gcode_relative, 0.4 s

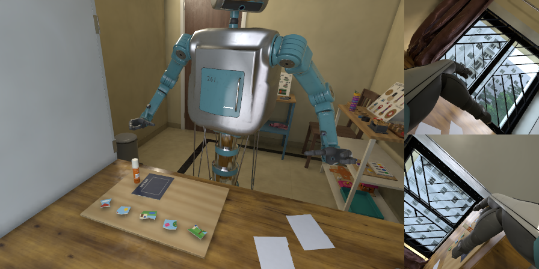R 252 -356 920, 34 94 8, 94 -35 4, 72, tips 15 -12 123, 16 105 124, 6 43 74. L 214 433 989, 82 -56 14, -49 -80 -33, 96, tips 15 12 123, 24 -105 124, 6 -106 125. Base. Camera 923 404 1299, -79 -48 -39, -53 85 3

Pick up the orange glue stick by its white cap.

T1 G91 G1 X0.0 Y0.0 Z0.0 A0.0 B0.0 C0.0 S71.6
M100 (base) -1.7 57.6 0.0
